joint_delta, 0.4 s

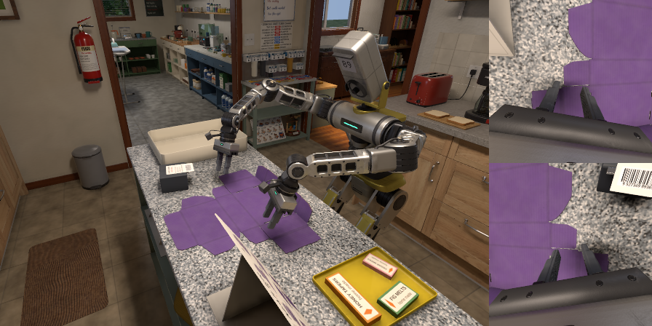R joints 113 28 -126 68 -61 55 17, 621 -183 923, 30 18 -93, 24 -96 -11, 40. L joints 105 32 -112 68 -73 62 19, 621 189 922, 31 -19 -93, -24 -96 11, 40. Torso joints 333. Base. Camera 1037 826 1529, -41 -78 -47, -89 46 -1

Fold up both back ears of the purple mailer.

R440392493312536582572500 L461384491309526566564500 B500500500
